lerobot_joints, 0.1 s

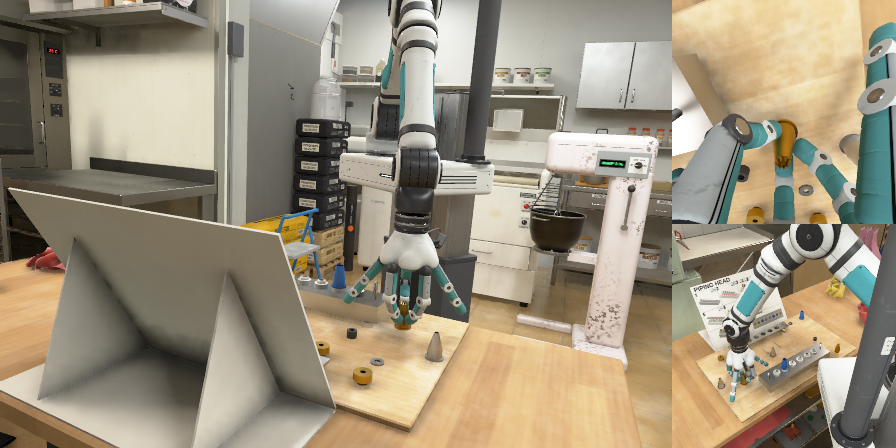R joints -59 45 103 0 32 5, 331 453 54, 0 0 -100, 59 81 0, 17, tips 0 -17 147, 102 -33 139, 10 13 147, -10 13 147, -102 -33 138. Torso joints 821. Base. Camera 830 1071 361, -48 -85 -19, -87 48 6
{"j1.pos": -58.9, "j2.pos": 45.1, "j3.pos": 103.0, "j4.pos": 0.2, "j5.pos": 31.8, "j6.pos": 4.9, "grip.pos": 11, "thumb_x.pos": 0.0, "thumb_y.pos": -17.2, "thumb_z.pos": 147.1, "index_x.pos": 102.0, "index_y.pos": -32.9, "index_z.pos": 138.6, "middle_x.pos": 9.8, "middle_y.pos": 12.8, "middle_z.pos": 146.9, "ring_x.pos": -9.6, "ring_y.pos": 13.4, "ring_z.pos": 147.4, "little_x.pos": -102.1, "little_y.pos": -33.1, "little_z.pos": 138.4, "t1.pos": 821.1, "forward.pos": 0.0, "left.pos": 0.0, "turn_left.pos": 0.0}

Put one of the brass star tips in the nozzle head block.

{"j1.pos": -57.2, "j2.pos": 39.1, "j3.pos": 107.8, "j4.pos": 0.2, "j5.pos": 33.0, "j6.pos": 6.6, "grip.pos": 2, "thumb_x.pos": 0.0, "thumb_y.pos": -8.7, "thumb_z.pos": 142.7, "index_x.pos": 99.6, "index_y.pos": -32.1, "index_z.pos": 140.7, "middle_x.pos": 6.0, "middle_y.pos": 7.6, "middle_z.pos": 143.8, "ring_x.pos": -4.4, "ring_y.pos": 5.5, "ring_z.pos": 142.8, "little_x.pos": -99.8, "little_y.pos": -32.3, "little_z.pos": 140.3, "t1.pos": 821.1, "forward.pos": -0.2, "left.pos": 0.0, "turn_left.pos": 0.0}
